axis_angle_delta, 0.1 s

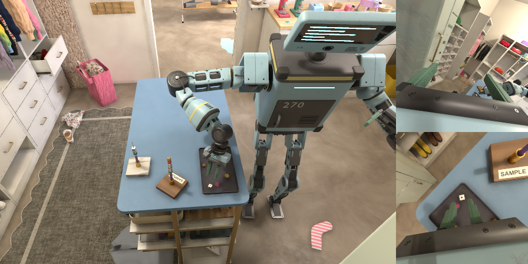R 351 -430 83, 33 -18 -93, -47 -88 1, 26. L 446 118 430, 60 -80 -7, -76 -59 27, 110. Base. Camera 1045 -482 1046, -71 -1 -71, -1 100 -1

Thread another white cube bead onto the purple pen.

right position: 0.1 -0.1 -0.2
left position: 0.0 0.0 0.0
base: 0.0 0.0 0.0
